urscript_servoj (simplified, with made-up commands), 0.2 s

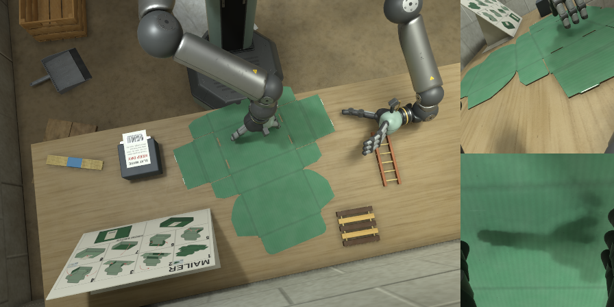R joints 99 10 -118 82 -66 11 60, 563 -50 904, 0 -2 -100, -23 97 -2, 126, tips 0 -79 143, 23 75 146, 0 75 146, -23 75 146. L joints 64 33 -98 23 -38 95 83, 633 271 922, 7 -99 -11, -87 0 -50, 126, tips 0 87 138, 23 -85 140, 0 -85 140, -23 -85 140. Torso joints 771. Base. Camera 846 -193 2009, -19 4 -98, 19 98 0
right: servoj([1.7235, 0.1705, -2.0525, 1.4354, -1.1560, 0.1985, 1.0424])
right: rq_move(0)
right: set_thumb([0.000, -0.079, 0.143])
right: set_index([0.023, 0.075, 0.146])
right: set_middle([0.000, 0.075, 0.146])
right: set_ring([-0.023, 0.075, 0.146])
left: servoj([1.1227, 0.5844, -1.7116, 0.4028, -0.6559, 1.6583, 1.4435])
left: rq_move(0)
left: set_thumb([0.000, 0.087, 0.138])
left: set_index([0.023, -0.085, 0.140])
left: set_middle([0.000, -0.085, 0.140])
left: set_ring([-0.023, -0.085, 0.140])
set_torso([0.771])
set_base([0.000, 0.000, 0.0000])

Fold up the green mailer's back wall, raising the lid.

right: servoj([1.6990, 0.1639, -2.0594, 1.4222, -1.1409, 0.1805, 1.0397])
right: set_thumb([0.000, -0.073, 0.145])
right: set_index([0.023, 0.071, 0.147])
right: set_middle([0.000, 0.071, 0.147])
right: set_ring([-0.023, 0.071, 0.147])
left: servoj([1.1232, 0.5857, -1.7083, 0.4038, -0.6587, 1.6549, 1.4419])
left: set_thumb([0.000, 0.082, 0.141])
left: set_index([0.023, -0.080, 0.143])
left: set_middle([0.000, -0.080, 0.143])
left: set_ring([-0.023, -0.080, 0.143])
set_base([0.000, 0.000, 0.0002])
